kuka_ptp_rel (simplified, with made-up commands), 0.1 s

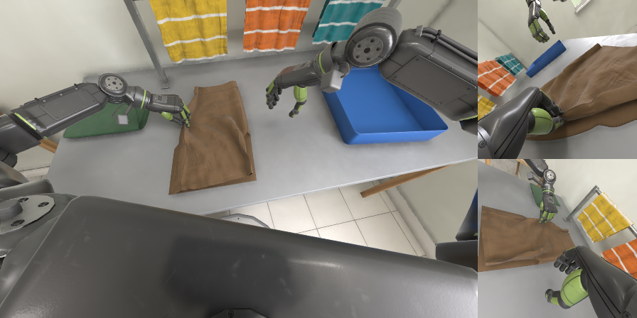R joints 86 41 -76 110 90 -65 4, 443 -49 171, -1 0 -100, 42 91 -1, 47, tips 15 16 124, 21 78 125, 4 77 125, -13 78 121, -27 80 109. L joints 51 73 -64 96 127 -51 -70, 445 280 35, 9 -25 -97, -33 91 -26, 0, tips 15 -43 125, 22 -54 127, 2 -49 125, -13 -47 122, -28 -49 110. Torso joints 339. Base. Head 10 62. Camera 85 12 508, 46 8 -88, 17 -98 0

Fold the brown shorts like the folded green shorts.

R: GRIP(46.7)
L: PTP_REL {A1 -2.19, A2 0.38, A3 1.22, A4 -1.15, A5 4.27, A6 -0.15, A7 -4.43}
